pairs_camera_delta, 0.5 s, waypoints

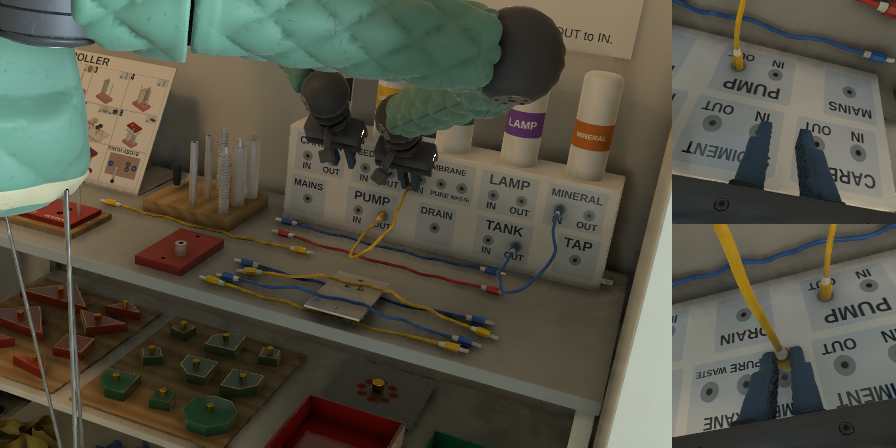R 147 -81 1709, 17 52 84, -92 -22 32, 12. L 16 -127 1727, 17 51 84, -92 -22 32, 23. Base. Camera 1535, 9 -93 -37

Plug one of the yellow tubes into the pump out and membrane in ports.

R: position x=+4 y=-2 z=-1 grip=-12 | L: position x=+1 y=+0 z=+0 | base forward=+0 left=+0 turn_left=+0.0
